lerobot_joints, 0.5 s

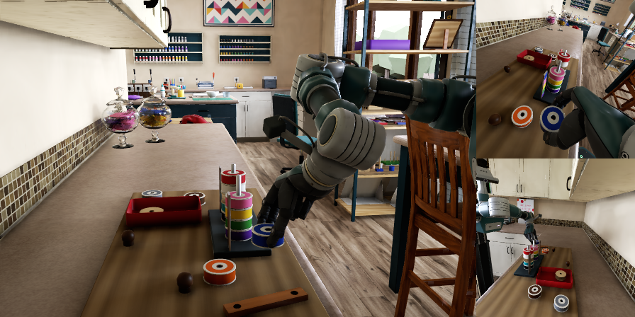R joints 101 -2 -100 104 -104 114 3, 458 103 97, 38 12 -92, 30 -96 0, 49, tips 15 13 125, 24 77 126, 6 77 125, -10 42 56, -22 42 51. Torso joints 685. Base. Camera 373 745 366, 21 -95 -22, -98 -21 0
{"j1.pos": 101.4, "j2.pos": -2.1, "j3.pos": -100.3, "j4.pos": 103.9, "j5.pos": -104.1, "j6.pos": 113.7, "j7.pos": 2.7, "grip.pos": 51, "thumb_x.pos": 15.1, "thumb_y.pos": 12.9, "thumb_z.pos": 124.6, "index_x.pos": 24.1, "index_y.pos": 77.1, "index_z.pos": 125.6, "middle_x.pos": 6.3, "middle_y.pos": 77.2, "middle_z.pos": 125.4, "ring_x.pos": -9.9, "ring_y.pos": 42.0, "ring_z.pos": 56.3, "little_x.pos": -21.8, "little_y.pos": 42.0, "little_z.pos": 50.9, "t1.pos": 685.4, "forward.pos": 0.0, "left.pos": 0.0, "turn_left.pos": 0.0}

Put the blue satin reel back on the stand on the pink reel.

{"j1.pos": 120.6, "j2.pos": 8.1, "j3.pos": -106.7, "j4.pos": 106.0, "j5.pos": -92.9, "j6.pos": 102.9, "j7.pos": -8.1, "grip.pos": 36, "thumb_x.pos": 16.0, "thumb_y.pos": 26.1, "thumb_z.pos": 123.4, "index_x.pos": 22.8, "index_y.pos": 71.1, "index_z.pos": 124.7, "middle_x.pos": 6.2, "middle_y.pos": 71.1, "middle_z.pos": 124.5, "ring_x.pos": -10.4, "ring_y.pos": 41.5, "ring_z.pos": 56.9, "little_x.pos": -21.3, "little_y.pos": 41.6, "little_z.pos": 51.1, "t1.pos": 684.1, "forward.pos": 0.0, "left.pos": 0.0, "turn_left.pos": 0.0}
